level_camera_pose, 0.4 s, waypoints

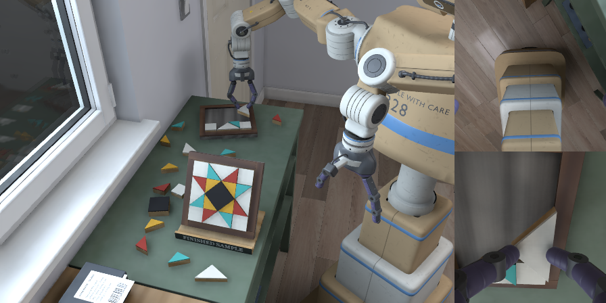R 33 835 1394, 1 98 -21, 100 0 5, 23, tips 0 -18 146, 0 22 147. L 243 657 688, 0 100 0, -66 0 75, 126, tips 0 75 146, 0 -74 147. Base. Camera 1730, -2 60 80, 100 3 0
R508709598501598479600500505023t500500500i500500500 L561664422500600500434500575126t500500500i500500500 B500500500

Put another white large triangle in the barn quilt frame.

R508713598501598479600500504008t500505498i500491497
